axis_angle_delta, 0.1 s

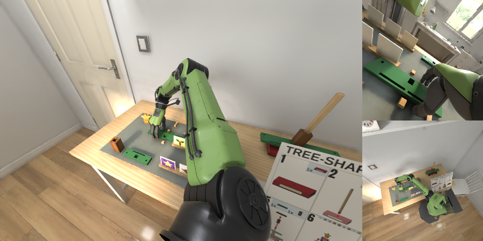R 443 -447 26, -1 2 -100, -10 99 2, 62, tips 15 8 124, 24 85 126, 6 85 126, -10 40 66. Base. Head -60 39. Camera 93 -75 511, 39 -68 -63, -87 -50 0

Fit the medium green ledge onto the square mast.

position: 0.0 0.1 -0.3; rotation: -0.94 -0.30 0.14 0.3; gripper: 6.2; thumb: 0.0 0.0 0.0; index: 0.0 0.0 0.0; middle: 0.0 -0.1 0.0; ring: 0.0 0.0 0.0
base: 0.0 0.0 0.0
head: 0.1 0.0
